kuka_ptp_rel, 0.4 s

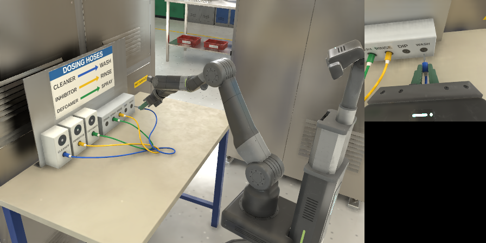R joints 5 44 61 23 33 -33, 800 -80 882, 70 15 -70, 21 -98 0, 15. Torso joints 283. Base. Camera -345 1119 1693, 52 -71 -48, -79 -61 3

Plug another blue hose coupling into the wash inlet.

PTP_REL {A1 -0.07, A2 0.24, A3 -0.18, A4 -0.06, A5 -0.07, A6 0.09}
GRIP(0.0)
